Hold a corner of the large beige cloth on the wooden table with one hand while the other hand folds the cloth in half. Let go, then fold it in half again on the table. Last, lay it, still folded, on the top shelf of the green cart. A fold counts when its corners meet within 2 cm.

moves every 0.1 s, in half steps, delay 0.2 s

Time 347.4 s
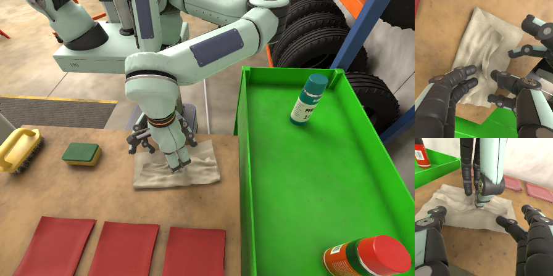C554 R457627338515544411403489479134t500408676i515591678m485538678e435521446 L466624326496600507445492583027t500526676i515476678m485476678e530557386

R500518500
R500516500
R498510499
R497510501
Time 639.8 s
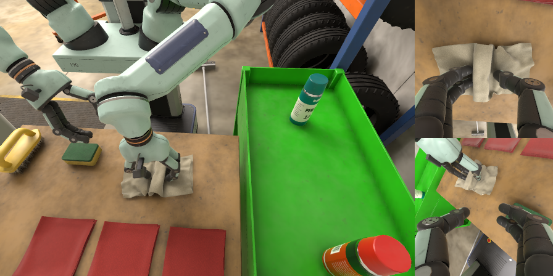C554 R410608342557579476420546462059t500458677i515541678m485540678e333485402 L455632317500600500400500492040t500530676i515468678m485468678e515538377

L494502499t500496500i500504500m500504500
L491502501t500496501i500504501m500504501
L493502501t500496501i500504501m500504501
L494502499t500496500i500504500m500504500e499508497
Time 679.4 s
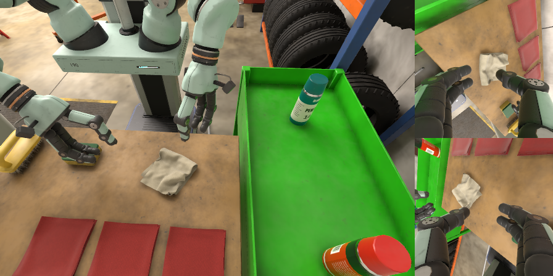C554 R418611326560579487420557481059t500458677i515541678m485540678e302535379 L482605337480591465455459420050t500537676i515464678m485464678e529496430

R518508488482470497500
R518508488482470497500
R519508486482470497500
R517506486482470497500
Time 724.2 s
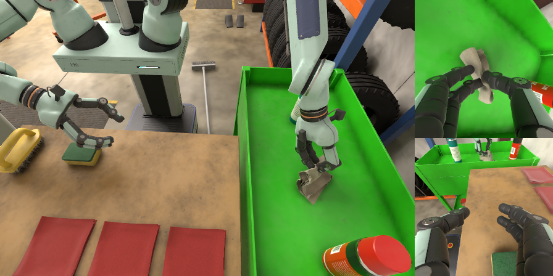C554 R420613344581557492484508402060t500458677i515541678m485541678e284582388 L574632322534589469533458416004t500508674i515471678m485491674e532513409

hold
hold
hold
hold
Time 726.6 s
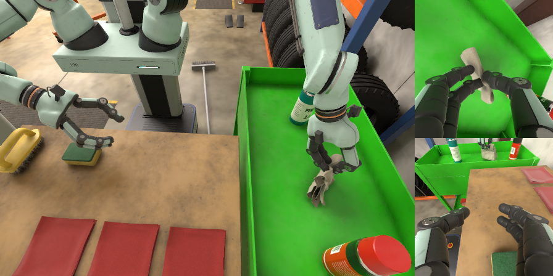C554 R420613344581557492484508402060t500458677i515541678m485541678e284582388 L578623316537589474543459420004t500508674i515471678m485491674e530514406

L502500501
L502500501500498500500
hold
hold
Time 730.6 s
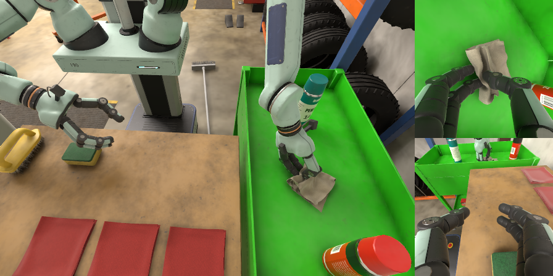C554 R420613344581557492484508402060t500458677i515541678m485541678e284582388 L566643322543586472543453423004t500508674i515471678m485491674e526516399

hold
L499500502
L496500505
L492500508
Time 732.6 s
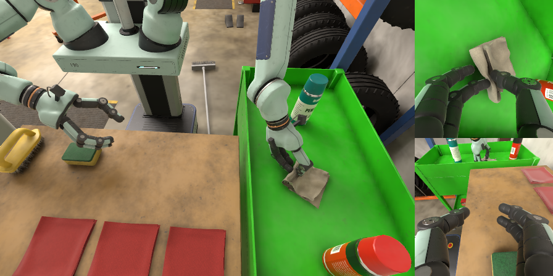C554 R420613344581557492484508402060t500458677i515541678m485541678e284582388 L560643327543586472543453423017t500527676i515471678m485503667e525512400

hold
hold
hold
L497496503t500496500i500496500m500464511
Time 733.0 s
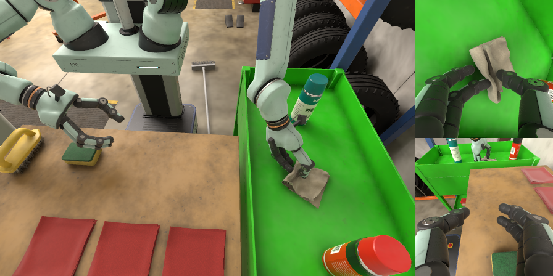C554 R420613344581557492484508402060t500458677i515541678m485541678e284582388 L560643327543586472543453423028t500538677i515471678m485504667e525512400

L491494507
L485488511m500471507
L481482514500502500500
L483472514503508503500
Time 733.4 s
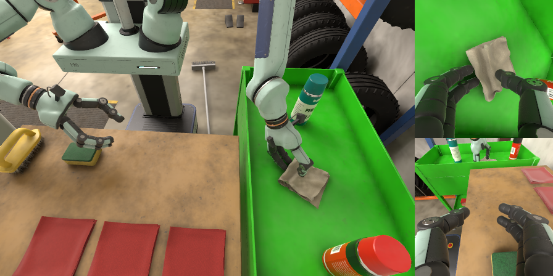C554 R420613344581557492484508402060t500458677i515541678m485541678e284582388 L558642328543586472543453423041t500535677i515468678m485474677e525512400

L489464511507514505500
L494460508508520506500
L498458504510524507500e506474537
L502458501510526507500e513482540
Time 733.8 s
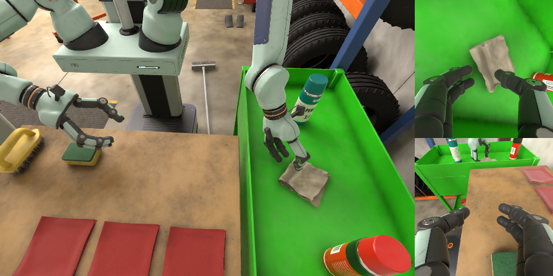C554 R420613344581557492484508402060t500458677i515541678m485541678e284582388 L555636330539588471538456419044t500534677i515467678m485468678e523506404

L503462499511528505500e515488537
L502472496511532500500
L503484493510534498500
L504494491511534496500
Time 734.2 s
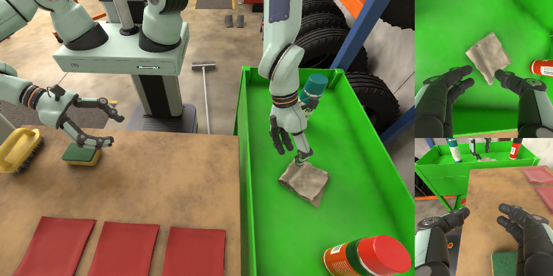C554 R420613344581557492484508402060t500458677i515541678m485541678e284582388 L555629331531591471525463411045t500534677i515467678m485467678e524502412

L507498490511534494500
L505498489509534493500
L504498491509532493500
L504498491510532491500
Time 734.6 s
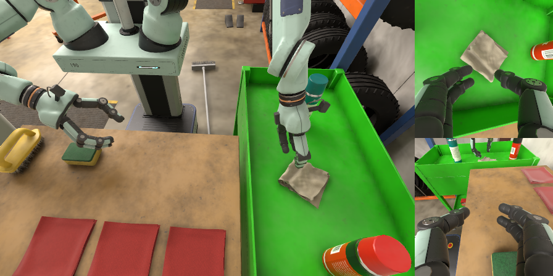C554 R420613344581557492484508402060t500458677i515541678m485541678e284582388 L556626328526592471498471404045t500534677i515467678m485467678e527503414

L504500491510534491500
L505498489509534493500
L506498492509534493500
L505498489509534493500
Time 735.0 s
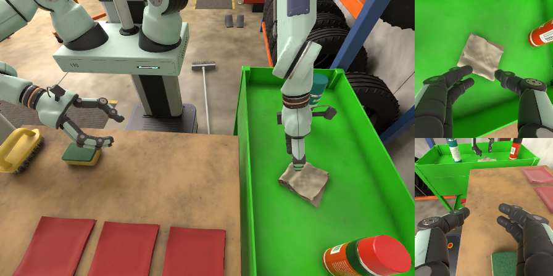C554 R420613344581557492484508402060t500458677i515541678m485541678e284582388 L557626326524593472473479406045t500534677i515467678m485467678e530506414

L505500489509532493500
L507498490509532493500
L504498491509534493500
L504498491509534493500
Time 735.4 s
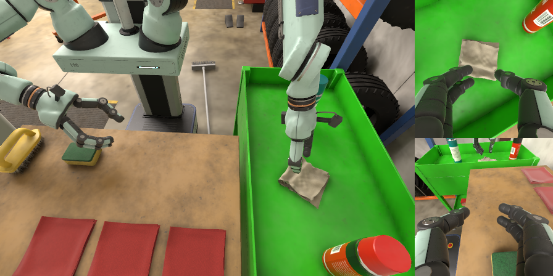C554 R420613344581557492484508402060t500458677i515541678m485541678e284582388 L558626324522594473450487414045t500534677i515467678m485467678e532509415

L504498491509532493500
L505500489509532493500
L505500489509534493500
L502500490509534493500
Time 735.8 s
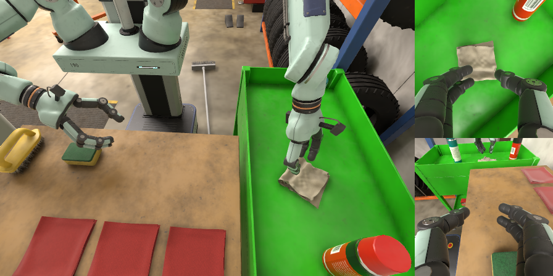C554 R420613344581557492484508402060t500458677i515541678m485541678e284582388 L559625322520595475430496429045t500534677i515467678m485467678e535512415

L501502492508532492500
L501502492508532492500
L501504494508534492500
L501506494507534494500e514524502
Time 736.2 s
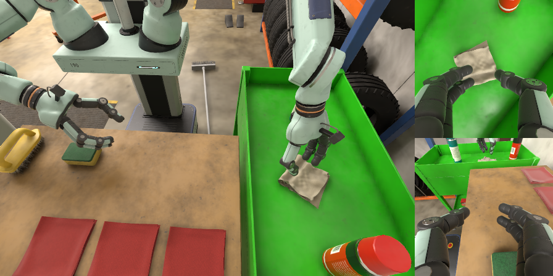C554 R420613344581557492484508402060t500458677i515541678m485541678e284582388 L559626320519595476415504448045t500534677i515467678m485467678e537516414

L501506494507534494500
L501506494508534492500
L499508493508534492500
L499506493507534494500
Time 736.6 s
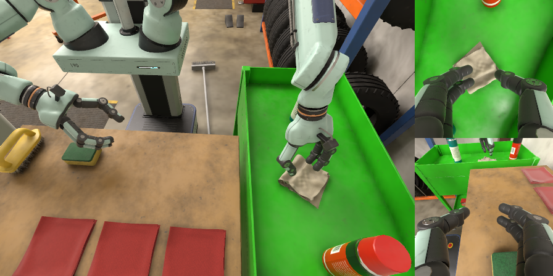C554 R420613344581557492484508402060t500458677i515541678m485541678e284582388 L559627319518596477405511471045t500534677i515467678m485467678e539520414

L501506494507534494500
L501506494507534494500
L499506493508534492500
L499506493508534492500
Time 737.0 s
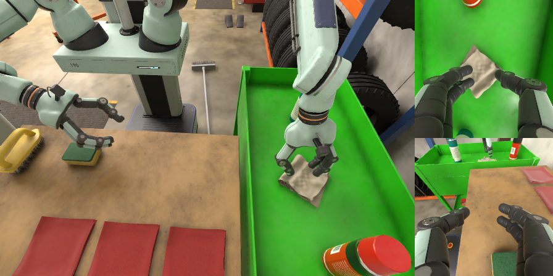C554 R420613344581557492484508402060t500458677i515541678m485541678e284582388 L559628317517596478401516497045t500534677i515467678m485467678e540524413

L499506493507534494500
L498506495507532494500
L499506493508532492500
L499506493508534492500
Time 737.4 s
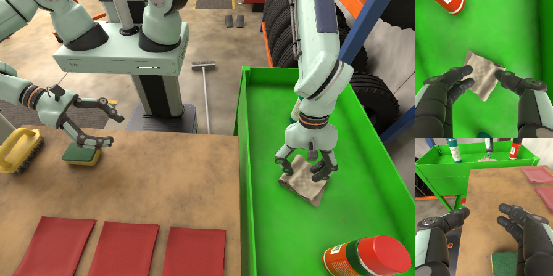C554 R420613344581557492484508402060t500458677i515541678m485541678e284582388 L559630316516596479404520520045t500534677i515467678m485467678e542528412

L499506493507532494500
L500506496506526496500
L500502496504520495500
L499500497503512497500
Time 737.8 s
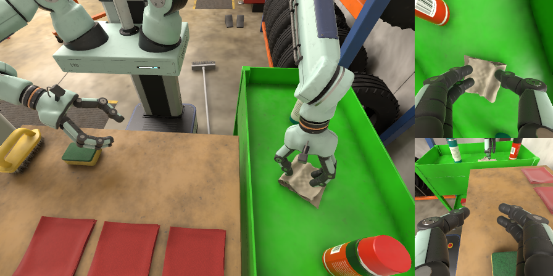C554 R420613344581557492484508402060t500458677i515541678m485541678e284582388 L559631315516597481413523543045t500534677i515467678m485467678e542531411

hold
hold
L502504501501502503500
L502506501505506504500
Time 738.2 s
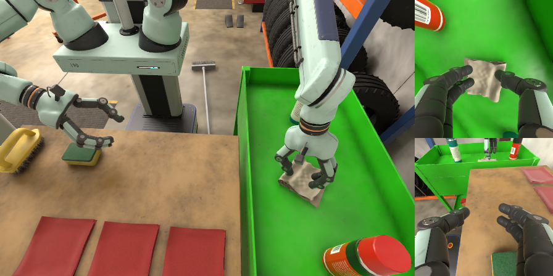C554 R420613344581557492484508402060t500458677i515541678m485541678e284582388 L559631314516597482418523552045t500534677i515467678m485467678e542533410

L504510502512512507500
L502514501516516509500
L504518502518520510500
L503520503518520510500
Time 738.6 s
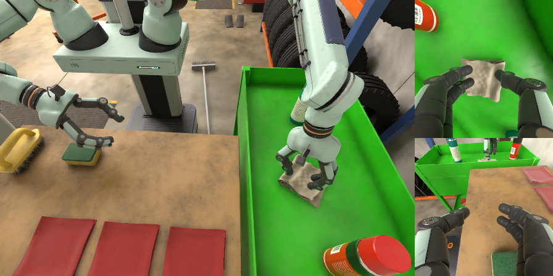C554 R420613344581557492484508402060t500458677i515541678m485541678e284582388 L559633315511599486421517559045t500534677i515467678m485467678e542536409

L502524501516514509500
L500526500510508507500
L500526500
L501524503502502501500
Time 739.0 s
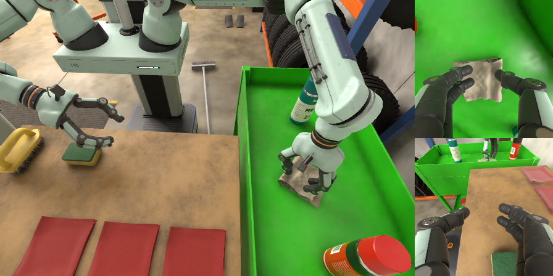C554 R420613344581557492484508402060t500458677i515541678m485541678e284582388 L560638315502600497428504569045t500534677i515467678m485467678e541545402

L499524502
L500520500
L501514498
L500510500
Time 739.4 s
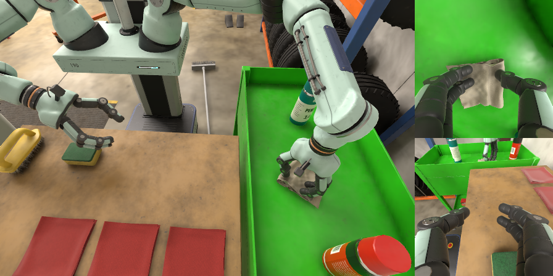C554 R420613344581557492484508402060t500458677i515541678m485541678e284582388 L559642315501600499429502570045t500534677i515467678m485467678e540549400

L500508500
L500506500
hold
Li500499500
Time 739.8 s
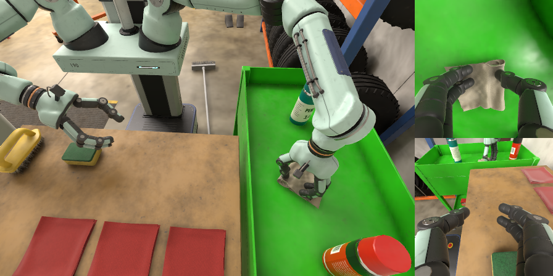C554 R420613344581557492484508402060t500458677i515541678m485541678e284582388 L560645315501600498429502570044t500534677i515468678m485467678e540550400

L499506502
hold
hold
L500506500502500501500t500501500
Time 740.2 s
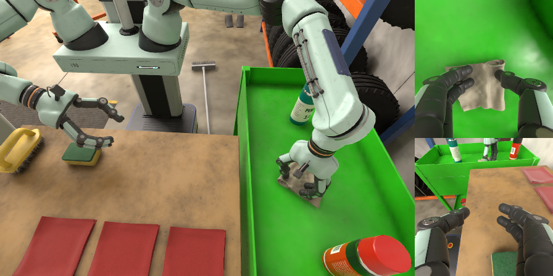C554 R420613344581557492484508402060t500458677i515541678m485541678e284582388 L560645315501600498429502570044t500534677i515467678m485467678e540550400

L500506500503500503500i500499501
L500506500503500503500
R500500500
L500506500502500501500
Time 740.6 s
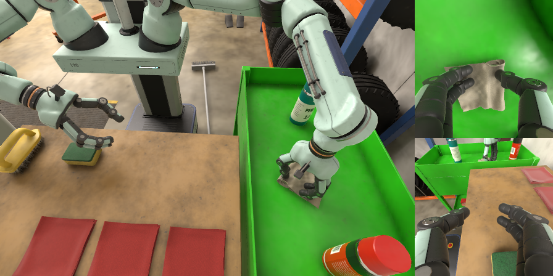C554 R420613344581557492484508402060t500458677i515541678m485541678e284582388 L560645315500600499429500570045t500535676i515467678m485468678e540551399

hold
Li500498501m500499501
hold
Lt500501500i500496501m500497500
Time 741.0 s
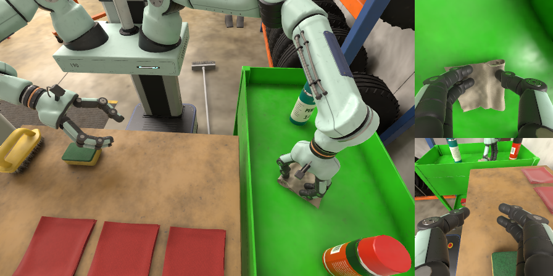C554 R420613344581557492484508402060t500458677i515541678m485541678e284582388 L560645315500600499429500570044t500535676i515468678m485468678e540552399

L500506500t500505500i500492501m500493500
L503506499t500508500i500487501m500488500
L504508495t500509500i500483501m500486500
L504508495i500485501m500488500
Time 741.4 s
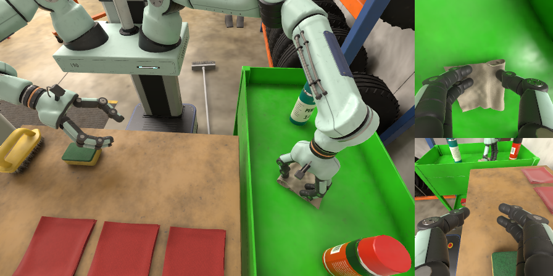C554 R420613344581557492484508402060t500458677i515541678m485541678e284582388 L560645315500600499429500570051t500538677i515465678m485464678e540552399

L506506496i500488501m500491500
L505506498m500495500
L505508498t500499500i500495500m500496500
L503508497t500494499i500505500m500505500
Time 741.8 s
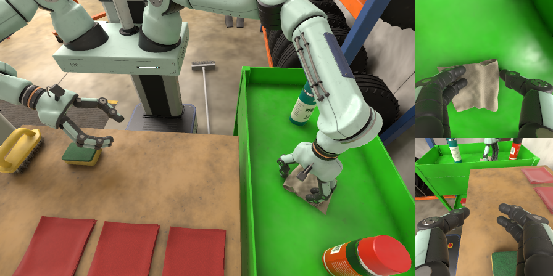C554 R420613344581557492484508402060t500458677i515541678m485541678e284582388 L561645314500600499429500570071t500545676i515451678m485451678e539553398

Lt500501500i500501500m500501500
L500506500t500502500i500504500m500504500
Lt500498500i500502500m500502500
Lt500490499i500506500m500506500
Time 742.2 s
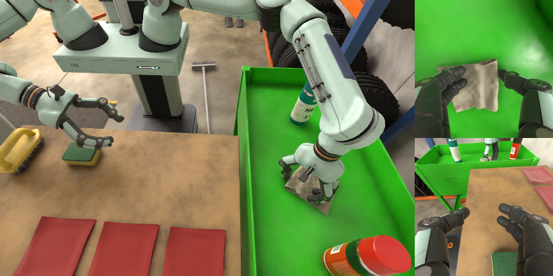C554 R420613344581557492484508402060t500458677i515541678m485541678e284582388 L562645313500600499429501570069t500543676i515452678m485452678e539553397

Lt500502500i500501500m500501500
L499500502t500500501m500501500
L499494502t500496500i500504501m500504500
L500482500t500491499i500506500m500506500
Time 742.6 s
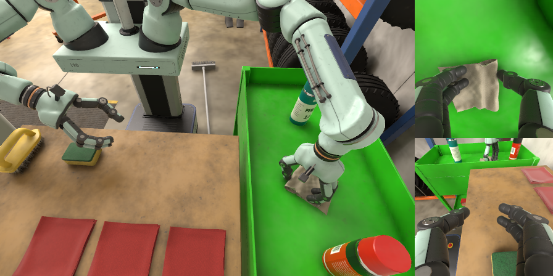C554 R420613344581557492484508402060t500458677i515541678m485541678e284582388 L562645313500600499429501570061t500539676i515455677m485455678e538553397

L498470499t500495499i500504500m500504500
L500476500t500497500i500503500m500503500
L500490500t500509501i500500501m500499500
Lt500511501i500497500m500497500
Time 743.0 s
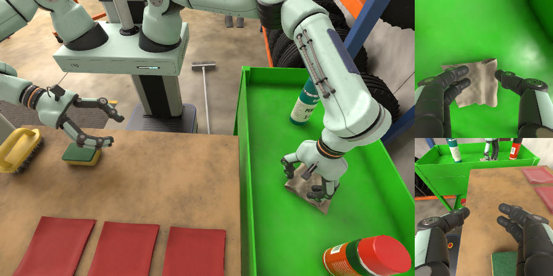C554 R420613344581557492484508402060t500458677i515541678m485541678e284582388 L562641313500600500429500570053t500534676i515459678m485459678e538552397

Li500497500
L500498500t500498500i500502500m500502500
L502492496498500499500t500495500i500506500m500506500
L504484491497500497500t500495500i500505500m500505500
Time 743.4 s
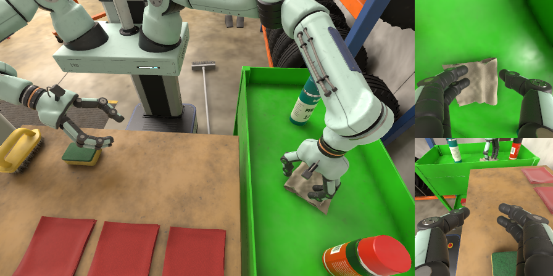C554 R420613344581557492484508402060t500458677i515541678m485541678e284582388 L562640313499600500429500570064t500544677i515457678m485457678e538551397

L508484486497500497500t500495500i500505500m500505500
L509492484497500497500t500495500i500505500m500505500
L507500488497500497500t500499500i500501500m500501500
L505500493t500494499i500504500m500504500
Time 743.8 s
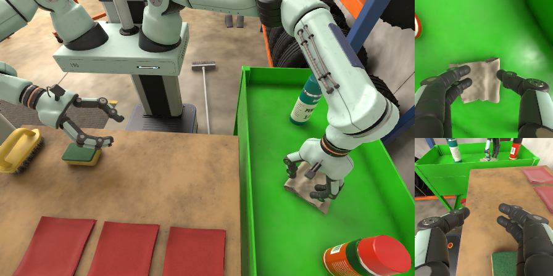C554 R420613344581557492484508402060t500458677i515541678m485541678e284582388 L563637311501600498429502570051t500537677i515463678m485463678e538550396

L503504499t500499500i500501500m500501500
L500512500t500497500i500502500m500502500
L500522500t500501500
L500526500
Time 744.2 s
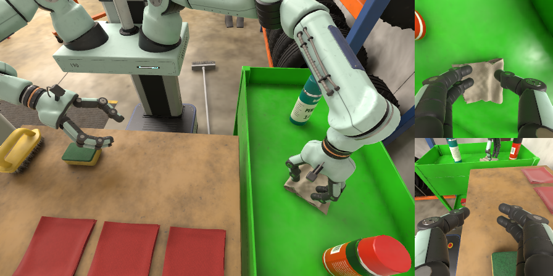C554 R420613344581557492484508402060t500458677i515541678m485541678e284582388 L564638310502600497429504570045t500534676i515466678m485466678e537551395

L500524500t500501500
L500520500
L500516500
L500512500
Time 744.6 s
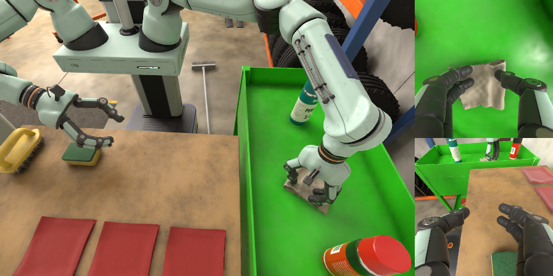C554 R420613344581557492484508402060t500458677i515541678m485541678e284582388 L564643310502600497429503570045t500534676i515467678m485467678e537554394

L500508500
L500510500
hold
L500510500
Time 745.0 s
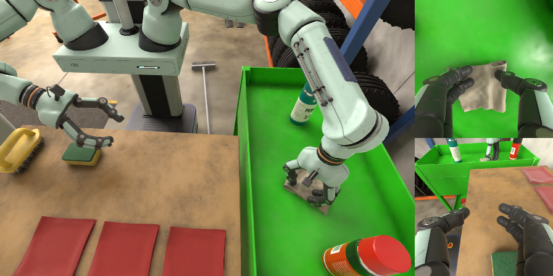C554 R420613344581557492484508402060t500458677i515541678m485541678e284582388 L564645310502600497429504570045t500534676i515467678m485467678e537555394

hold
hold
Lt500500501
L500512500500500500500
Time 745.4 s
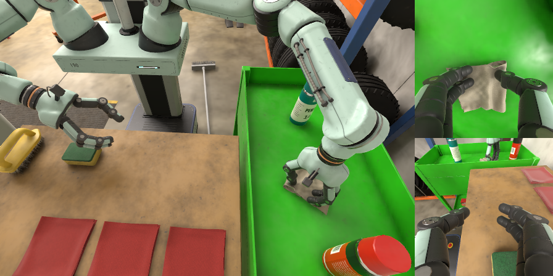C554 R420613344581557492484508402060t500458677i515541678m485541678e284582388 L564645310502600497429503570044t500534676i515467678m485467678e537555394

L500512500502500501500t500501501
Lt500501501
hold
hold
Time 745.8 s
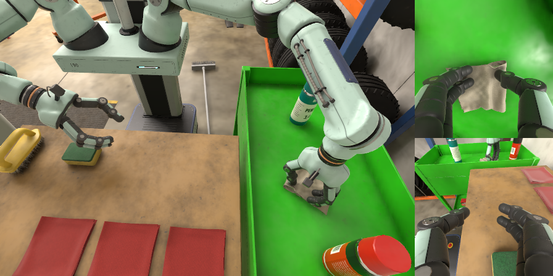C554 R420613344582557492484508402060t500458677i515541678m485541678e284582388 L564645310501600498429502570044t500534676i515467678m485467678e536556393

Li500482501m500483501
hold
Li500483500m500483500
Li500488500m500489500
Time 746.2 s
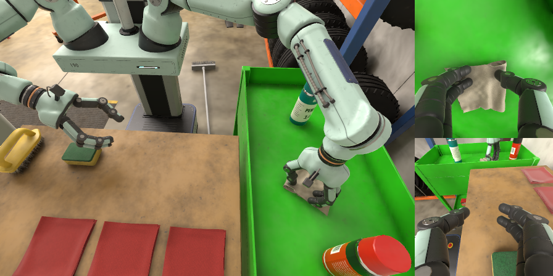C554 R420613344582557492484508402060t500458677i515541678m485541678e284582388 L564645310501600498429502570051t500534677i515460678m485459679e536556393

hold
Lm500496500
hold
hold
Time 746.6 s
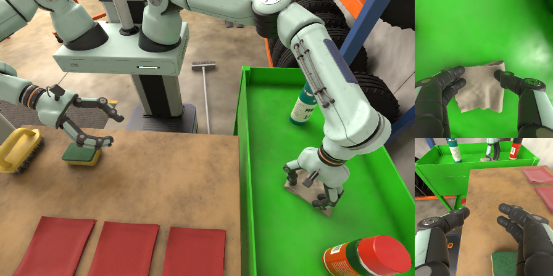C554 R420613344582557492484508402060t500458677i515541678m485541678e284582388 L564645310501600498429502570061t500533676i515450678m485448679e536556393

hold
L500510500
L500506500
L500500500
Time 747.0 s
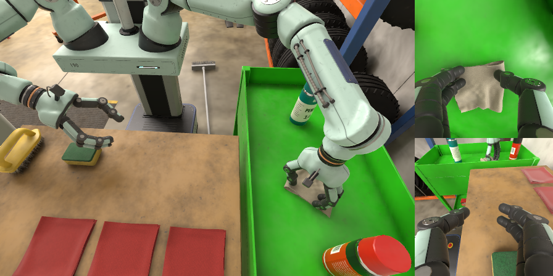C554 R420613344582557492484508402060t500458677i515541678m485541678e284582388 L564645310501600498429502570061t500532676i515450678m485447678e536556393

L500488500
L500476500
L500474500
L500482500
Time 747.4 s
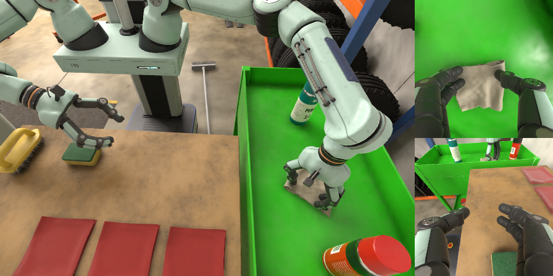C554 R420613344581557492484508402060t500458677i515541678m485541678e284582388 L564643310502600498429502570066t500534677i515446678m485446679e536555393

L500492500
hold
hold
hold
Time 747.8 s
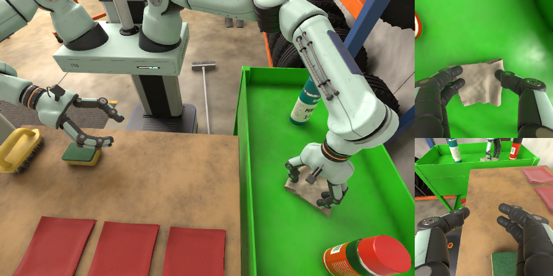C554 R420613344581557492484508402060t500458677i515541678m485541678e284582388 L564640310502600498429502570066t500534677i515446678m485446679e536552394

L497492501496500498500t500495500i500503500m500503500
L496482505495498496500i500507500m500506500
L492470509492496494500i500510500m500509500
L488464512488496493500i500511500m500511500
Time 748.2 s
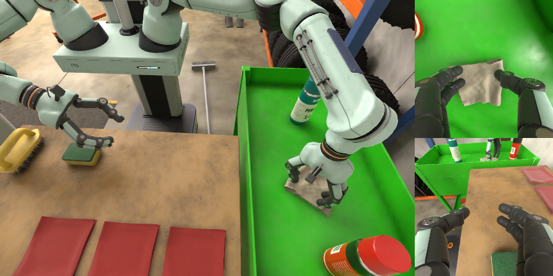C554 R420613344581557492484508402060t500458677i515541678m485541678e284582388 L563639310503600497429504570062t500532677i515447678m485447679e537552395

L488468512490496493500i500511500m500511500e518456538
L492476509493498495500i500511500m500512500e512474527
L497490503i500511500m500512500
Lt500499499i500506499m500507499
